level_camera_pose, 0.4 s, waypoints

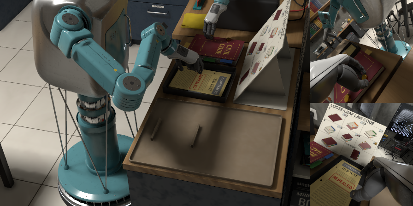R 76 1040 1470, 12 94 31, 93 0 -36, 37, tips 15 11 124, 15 82 126, 6 43 74. L 182 1098 1806, -1 100 2, 51 -1 86, 14, tips 16 -33 123, 24 -62 125, 6 -61 125. Base. Camera 1143, -3 63 78, 100 5 0
R519760618512594531593500464037t500500500i500500500m500500500 L545774701499600502551499586014t500500500i500500500m500500500 B500500500

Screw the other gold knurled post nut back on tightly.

R519760618512594531593500464036i500501500 L545774702499600500490500599000t501488496i499504499m500506497
